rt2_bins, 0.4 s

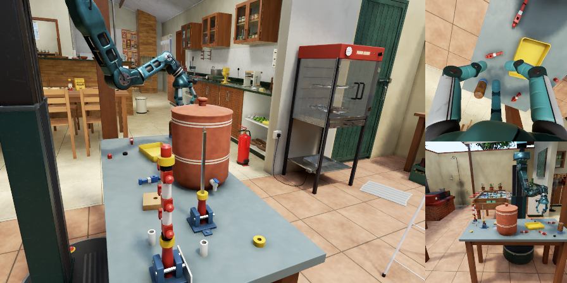R 520 148 246, 9 -9 -99, -99 8 -10, 40, tips 0 -28 152, 24 14 153, -25 14 152. Base. Camera 127 -1066 456, 40 87 -30, 91 -41 4

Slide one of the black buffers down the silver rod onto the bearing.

0 157 190 99 137 141 169 186 128 128 128 128 128 128 128 128 128 128 128 128
